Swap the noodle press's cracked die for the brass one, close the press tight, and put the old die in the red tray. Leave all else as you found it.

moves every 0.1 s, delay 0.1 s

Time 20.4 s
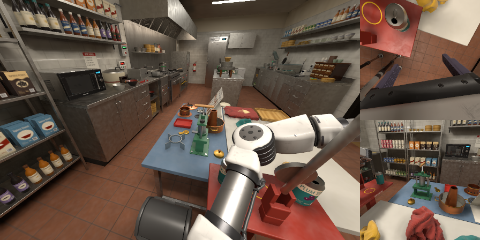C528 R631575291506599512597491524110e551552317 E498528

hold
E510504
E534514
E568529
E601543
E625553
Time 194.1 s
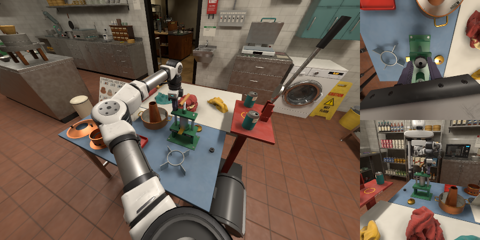C541 R497607402500600500520500598036e454558322 E507541

R500500499500504500500
R500500499500525500500
R500500499500549500500
R500500499500563501500
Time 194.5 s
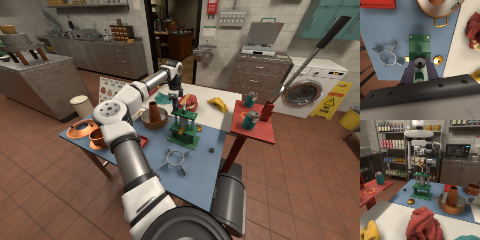C541 R497607402501600500525499597028e454559323 E507541

R500500499500566501500
R500500499500566500500
R500500499500566500500
R500500499500566501500
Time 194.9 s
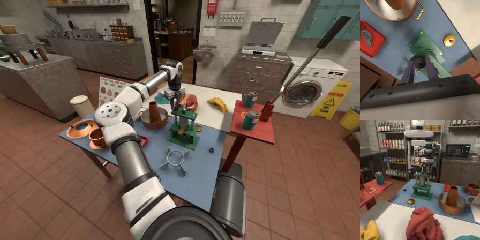C541 R497607402501600500590499544028e454561323 E507541

R500500499500566501500
R500500499499567501500
R500500499499567501500
R500500499500566501500
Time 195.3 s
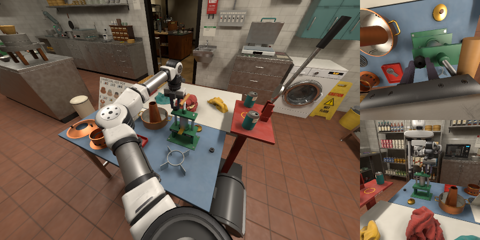C541 R497607402501600500590499457028e454563324 E507541

R500500499500566501500
R500500499500566501500
R500500499500566501500
R500500499500566501500
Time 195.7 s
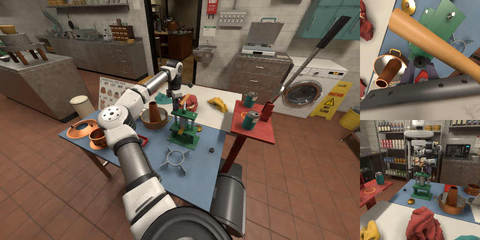C541 R497607402500600499533499406028e454565324 E507541

R500500499501567501500
R500500499501567500500
R500500499500566500500
R500500499500566500500
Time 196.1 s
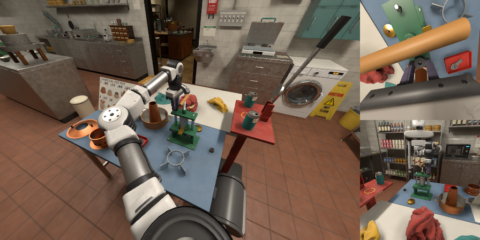C541 R497607402499600500438500422028e454566324 E507541

R500500499500566500500
R500500499500566500500
R500500499500562500510
R500500499500542500509
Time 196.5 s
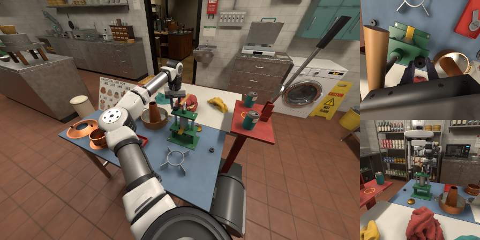C541 R497607402500600500400500500028e454567324 E507541

hold
hold
hold
hold
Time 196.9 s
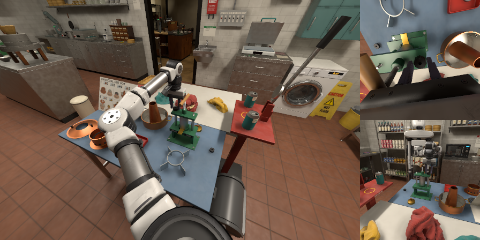C541 R497607402500600500406500535038e453567325 E507541

hold
hold
R500500500500476500500e500502500
R500500500500451500500
R500500500500436500500
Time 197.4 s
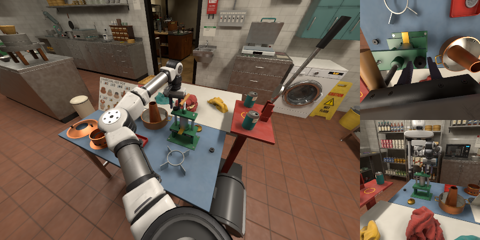C541 R497607402500600501401500516037e453567325 E507541

R500500500500435500500
R500500500500435500500
R500500500500435499500
R500500500500435499500
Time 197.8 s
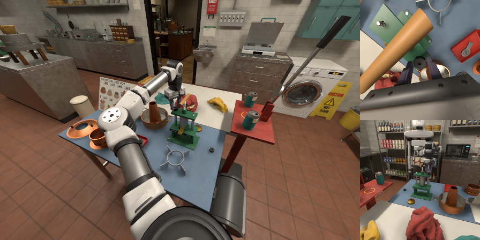C541 R497607402499600500426500433037e454566324 E507541

R499500500500435500500
R500500500500435500500e501500501
R500500500500435499500
R500500500500435499500
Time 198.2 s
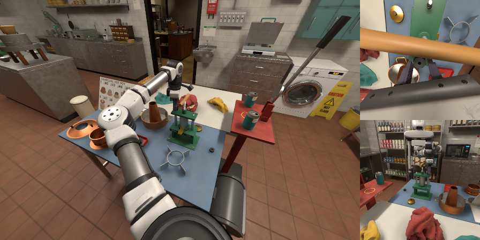C541 R497607402499600500506500400037e454565324 E507541

R500500500500435500500
R500499500500435500500
R500500500500435499500
R500500500500435499500
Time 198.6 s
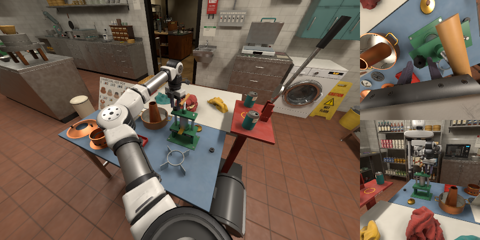C541 R497607402500600500582500443037e454564324 E507541

R500500500500435500500
R500500500500435500500
R500500500500435500500
R500500500500435499500
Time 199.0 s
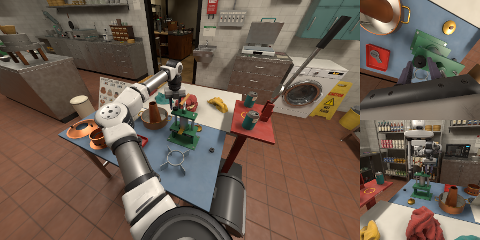C541 R497607402500600500596500529037e454562324 E507541

R500499500500435499500
R500500500500435499500
R500500500500440500480e500497499
R500500500499460500500
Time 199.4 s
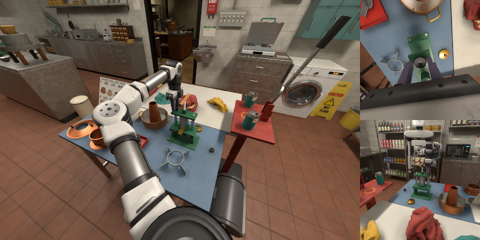C541 R497607402501600501537499593037e454559323 E507541

hold
R500500500500497500500
hold
hold
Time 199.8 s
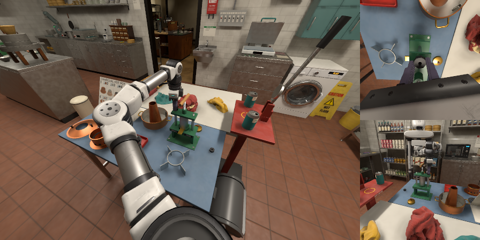C541 R497607402501600500514500599029e454559323 E507541

R500500499500504500500
R500500499500525500500
R500500499500548500500
R500500499500563500500
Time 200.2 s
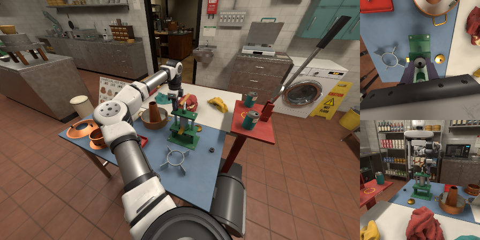C541 R497607402501600500534500594029e454559323 E507541

R500500499500566500500
R500500499500566500500
R500500499501566500500
R500500499501566500500
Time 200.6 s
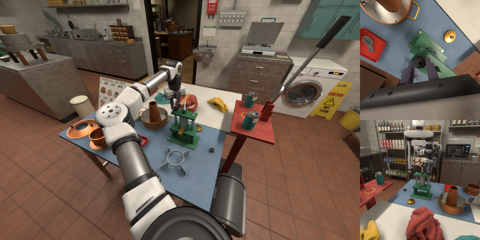C541 R497607402501600499594500534029e454562324 E507541

R500500499500566500500
R500500499500566501500
R500500499500566501500
R499500499500566501500
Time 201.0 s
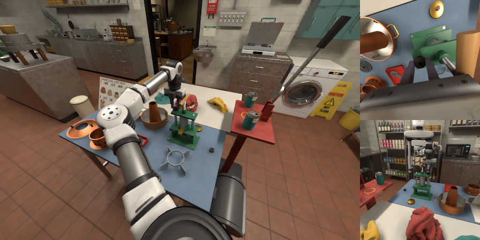C541 R497607402501600500585499447029e454563324 E507541

R499500499500566501500
R499500499500566501500
R500500499501565501500
R499500499501565501500
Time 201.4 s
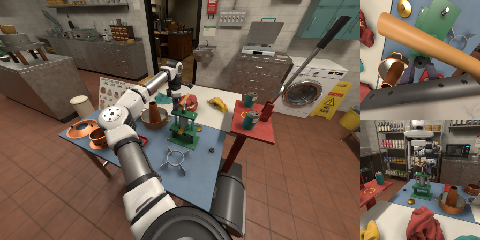C541 R497607402500600499511499401029e454565324 E507541

R499500499501566501500
R499500499501566501500
R499500499500566500500
R500500499500565500500
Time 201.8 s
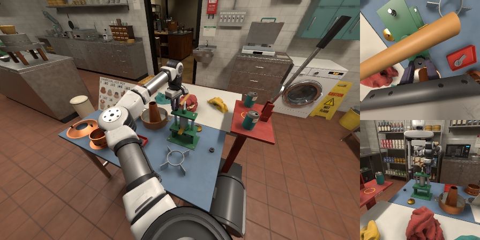C541 R497607402499600500429500430029e454566324 E507541

R500500499500565500500
R500500499500565500500
R499500499501562501510
R499500499500541501508
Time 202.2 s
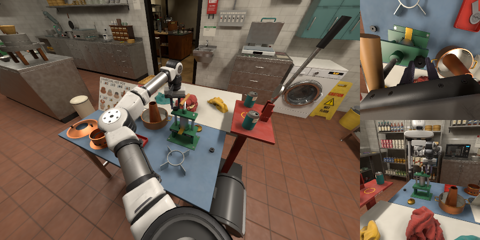C541 R497607402501600500401500511029e454567324 E507541

R499500499500518501500
hold
hold
hold
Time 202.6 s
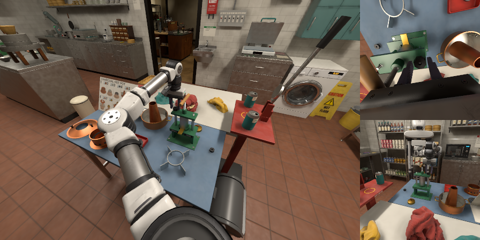C541 R497607402500600501407500536037e453567324 E507541

hold
hold
R501500500500475500500e501501501
R500500500500450500500
R500501500500437500500
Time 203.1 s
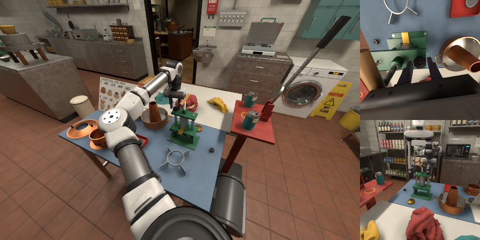C541 R497607402500600501401500515037e453567325 E507541

R500500500500436500500
R500500500500435500500
R500500500500435499500
R500500500500435499500e499501499
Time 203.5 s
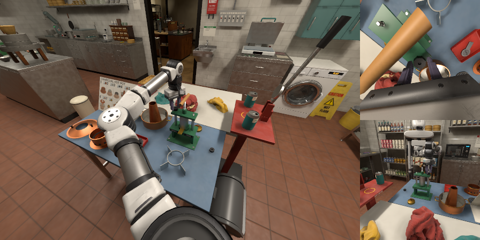C541 R497607402499600500426500433037e454566324 E507541

R500500500500435500500
R500501500499435500500
R500500500500435500500
R500500500500436499500
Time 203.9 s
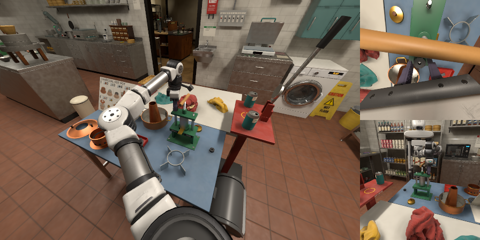C541 R497608402499600499506499400037e454566325 E507541

R500500500500436499500
R500500500500435500500
R500500500500435500500
R501500500500435500500
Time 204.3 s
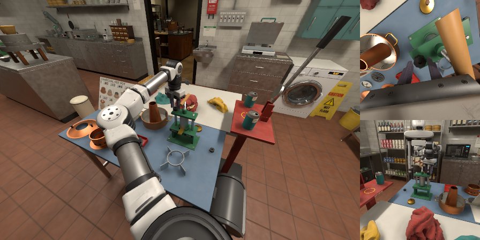C541 R497607402500600499581500442037e454564324 E507541

R500500500500435500500
R500500500500435500500
R500500500500436500500e499497498
R500500500500436500500
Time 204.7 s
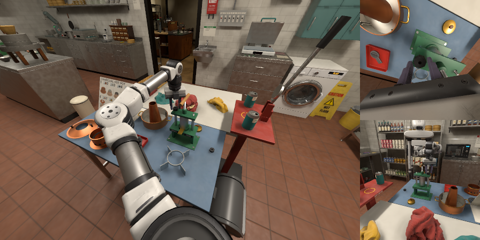C541 R497607402500600499599500517037e454562324 E507541

R500500501500435500500
R500500500500435499500
R500500500500435499500
R499499500500435500500
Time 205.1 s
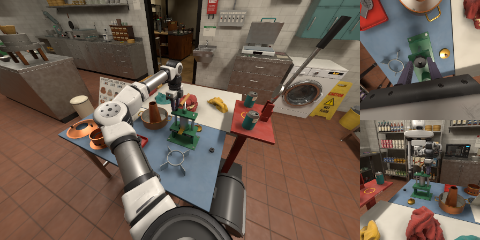C541 R497608402501600500539500592037e454560323 E507541

R500499500500435500500
R500500500500436500500e501495499
R500500500500440500480
R500500500500460500500
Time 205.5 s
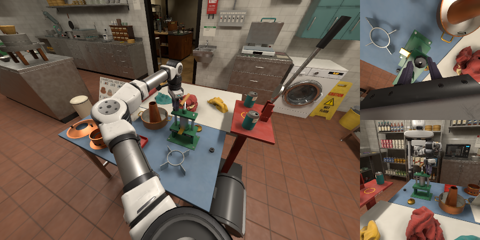C541 R497607402500600501453499588037e454557322 E507541

R500500500500483500500
hold
hold
hold
R500500500500523500500
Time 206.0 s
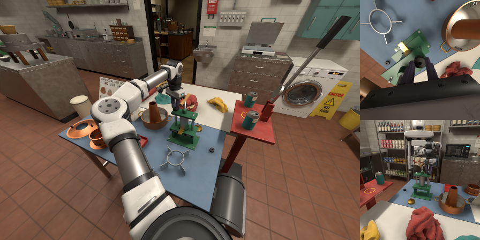C541 R497607402500600501433499574027e454556322 E507541

R500500500500546500500
R500500500500559500500
R500500499500560500500
R500500499500561500500
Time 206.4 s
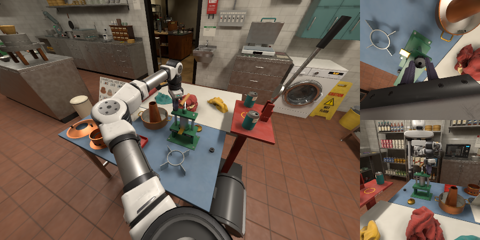C541 R497607402500600501476499597027e454558322 E507541

R500501499500561501500
R500501499500560501500
R500501499500560501500
R500501499499560501500
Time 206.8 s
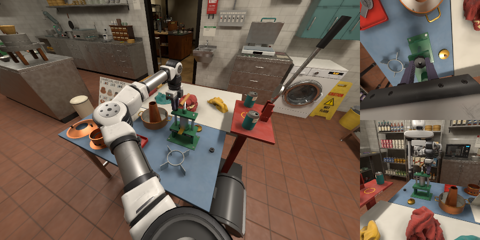C541 R497607402501600501556499583027e454560323 E507541

R500501499500561501500
R500501498500561501500
R500501498500561501500
R500501498499560501500
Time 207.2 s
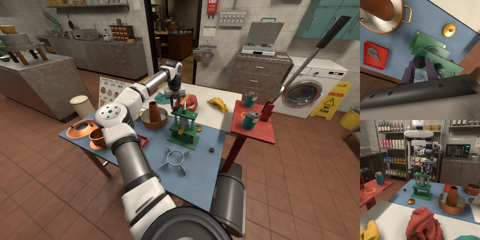C541 R497607403501600500599499514027e454562323 E507541

R500501498499560501500
R499501498500560501500
R499501498500561501500
R499501498500561502500
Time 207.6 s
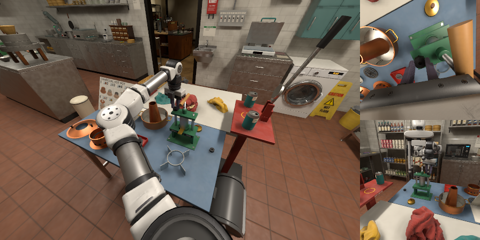C541 R497607402501600500577499436027e454564324 E507541

R499501499500560502500
R499501499500560501500
R499501499500559501500
R499501499501549501500
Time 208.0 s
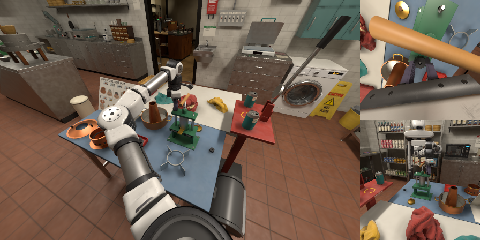C541 R497607402500600499504499400027e454565325 E507541

R499501499501538501500
R499501499500531500500
R499501499500530500500e499506501
R499500499500530500500
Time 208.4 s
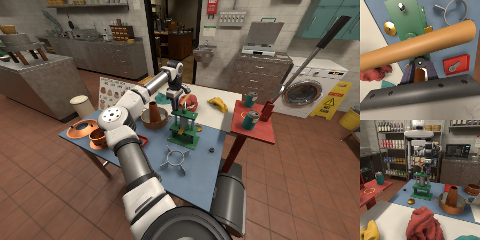C541 R497607402499600500448500414027e454566324 E507541

R499500499500530500500
R499500499500529500500
R499500499500530500500
R499500500500530500500
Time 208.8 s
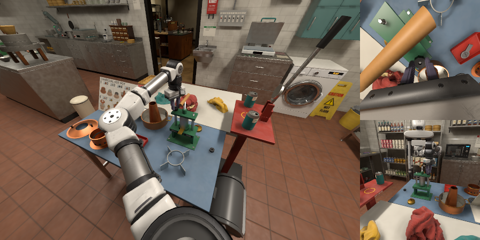C541 R497607402500600500419500442027e454567325 E507541

R499500500500530500500
R499500500500524501500
R500500500500500500500
hold
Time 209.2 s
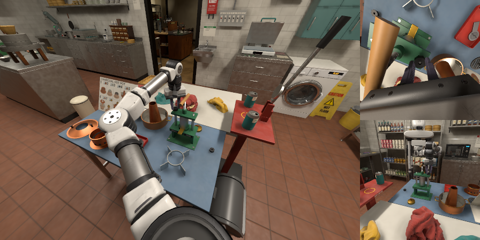C541 R497607402500600500403500475027e454568325 E507541

hold
hold
hold
R500500500500501500500
R500500500500514500500
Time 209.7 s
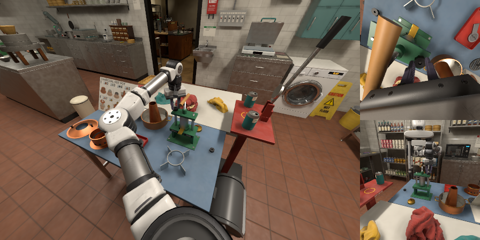C541 R497607402500600500405500470027e454568325 E507541

R500500500500528501513
R500500500500526501500
R500500500500514500500
R500500500500505500500
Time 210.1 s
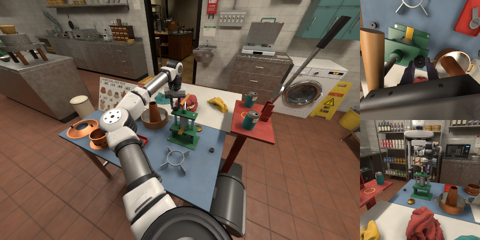C541 R497607402500600500400500494028e454568325 E507541

hold
hold
hold
hold
R500495500
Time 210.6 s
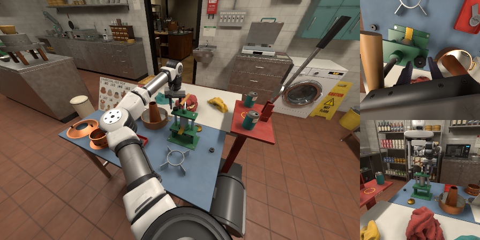C541 R497607402500600500400500497040e454568325 E507541

R500488499
R500476499500498500500e504480498
R500466500500493500506e507472497
R501456500500482500500e511469498
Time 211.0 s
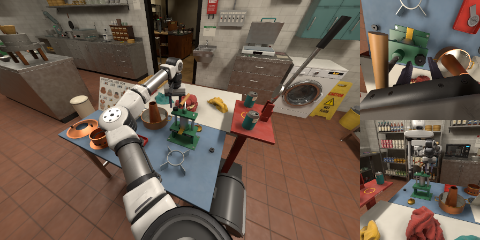C541 R497603402500600500400500496040e455564325 E507541

R504453498500470500500
R513459493500460500500
R524470487500454500500
R537484480500450500500
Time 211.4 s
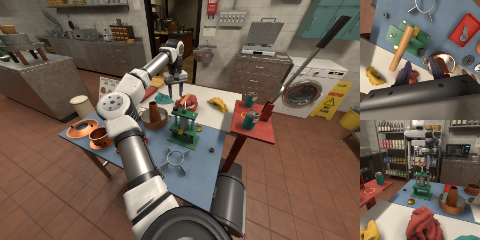C541 R498587402500600500405500468046e459553324 E507541

R547493474500448499500
R552499471500448499500
R552501472500449499500
R548508474499449499500
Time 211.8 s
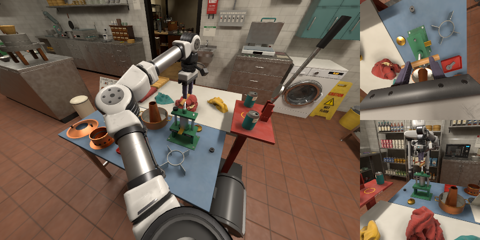C541 R516581392500600501455500411046e462547323 E507541

R543517476499448499500
R534531481499448499500
R526543486500449499500e501514508
R521552489500448500500e499520509
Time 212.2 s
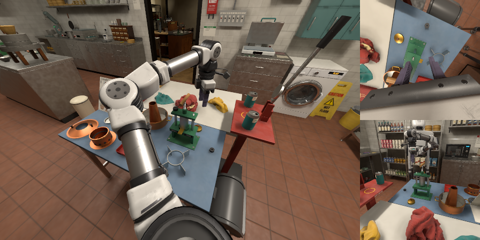C541 R532585383500600500516500401046e465544324 E507541

R519557490500448499500
R518557490500448499500
R518555490500449499500
R519555490500448500500
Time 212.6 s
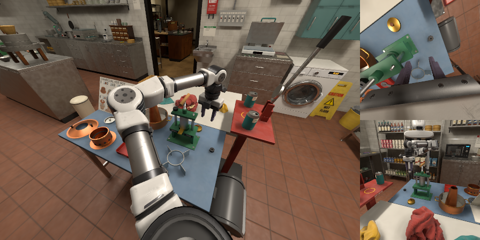C541 R541609377500600500582500443046e466550327 E507541

R519557490500448500500
R519556490500448499500
R518554490500450499500
R517552491500452500500
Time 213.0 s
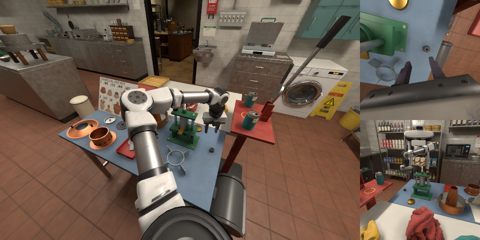C541 R549632373500600500599500510046e470555331 E507541

R515550492500456500500
R511540494500468500500
R506529496500481499500
R503516499501492500500
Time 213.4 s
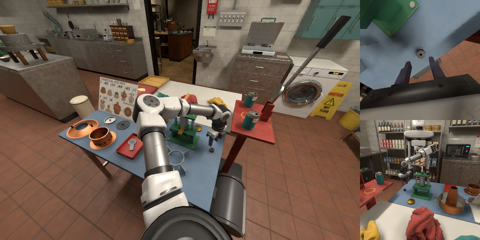C541 R554652370500600500577501564046e477561335 E507541

R500510500500497500500
hold
R500501500
hold
